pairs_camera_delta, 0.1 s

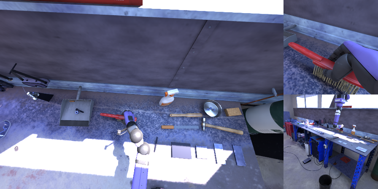R -146 171 746, -51 22 83, 1 -96 27, 30, tips 16 20 122, 18 65 123, 4 63 122, -12 61 119, -28 93 103. Base. Head 5 69. Camera 1712, 0 -36 -93

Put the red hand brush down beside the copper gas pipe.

position x=+5 y=+5 z=+14 rotation rx=-0.1 ry=+0.2 rz=+0.0 grip=-15 thumb thumb_x=+3 thumb_y=+43 thumb_z=-19 index index_x=+2 index_y=-24 index_z=-8 middle middle_x=+0 middle_y=-13 middle_z=-5 ring ring_x=+1 ring_y=-4 ring_z=-1 little little_x=+0 little_y=+0 little_z=+0 | base forward=+0 left=+0 turn_left=+0.0
